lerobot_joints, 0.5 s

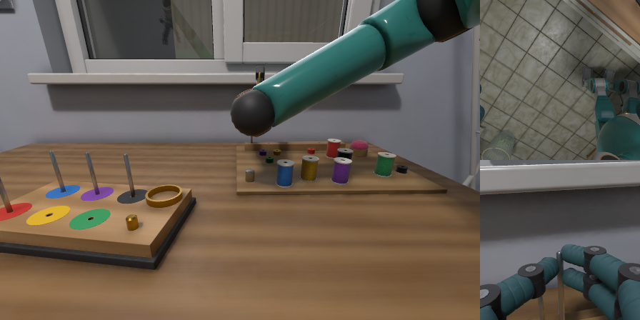R joints 89 73 -90 110 -4 -101 -151, 621 -418 135, 74 -67 -5, -67 -74 1, 1, tips 0 -9 144, 12 9 146, -12 8 146. L joints 29 143 21 77 -40 115 -74, 369 379 480, 0 0 -100, 0 -100 0, 126, tips 0 75 145, 12 -74 147, -12 -74 147. Torso joints 387. Base. Head -34 20. Camera 173 -52 193, 78 -53 -34, -56 -83 0
{"right_j1.pos": 89.3, "right_j2.pos": 72.9, "right_j3.pos": -90.0, "right_j4.pos": 110.2, "right_j5.pos": -4.4, "right_j6.pos": -100.8, "right_j7.pos": -150.7, "right_grip.pos": 0, "right_thumb_x.pos": 0.0, "right_thumb_y.pos": -9.0, "right_thumb_z.pos": 144.1, "right_index_x.pos": 11.5, "right_index_y.pos": 8.8, "right_index_z.pos": 145.7, "right_middle_x.pos": -11.5, "right_middle_y.pos": 8.4, "right_middle_z.pos": 145.7, "left_j1.pos": 29.0, "left_j2.pos": 142.6, "left_j3.pos": 20.5, "left_j4.pos": 77.0, "left_j5.pos": -39.7, "left_j6.pos": 114.9, "left_j7.pos": -74.0, "left_grip.pos": 100, "left_thumb_x.pos": 0.0, "left_thumb_y.pos": 75.1, "left_thumb_z.pos": 145.4, "left_index_x.pos": 11.5, "left_index_y.pos": -74.1, "left_index_z.pos": 146.5, "left_middle_x.pos": -11.5, "left_middle_y.pos": -74.1, "left_middle_z.pos": 146.5, "t1.pos": 387.4, "forward.pos": 0.0, "left.pos": 0.0, "turn_left.pos": 0.0, "pan.pos": -34.0, "tilt.pos": 19.9}

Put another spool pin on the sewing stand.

{"right_j1.pos": 92.8, "right_j2.pos": 71.6, "right_j3.pos": -92.3, "right_j4.pos": 116.9, "right_j5.pos": -7.6, "right_j6.pos": -99.1, "right_j7.pos": -152.9, "right_grip.pos": 0, "right_thumb_x.pos": 0.0, "right_thumb_y.pos": 1.5, "right_thumb_z.pos": 139.3, "right_index_x.pos": 11.5, "right_index_y.pos": 1.1, "right_index_z.pos": 142.6, "right_middle_x.pos": -11.5, "right_middle_y.pos": -0.6, "right_middle_z.pos": 141.9, "left_j1.pos": 29.1, "left_j2.pos": 142.7, "left_j3.pos": 20.6, "left_j4.pos": 76.7, "left_j5.pos": -39.7, "left_j6.pos": 115.1, "left_j7.pos": -74.1, "left_grip.pos": 100, "left_thumb_x.pos": 0.0, "left_thumb_y.pos": 75.2, "left_thumb_z.pos": 145.4, "left_index_x.pos": 11.5, "left_index_y.pos": -74.1, "left_index_z.pos": 146.5, "left_middle_x.pos": -11.5, "left_middle_y.pos": -74.1, "left_middle_z.pos": 146.5, "t1.pos": 386.4, "forward.pos": 0.0, "left.pos": -0.1, "turn_left.pos": 0.0, "pan.pos": -33.9, "tilt.pos": 19.9}
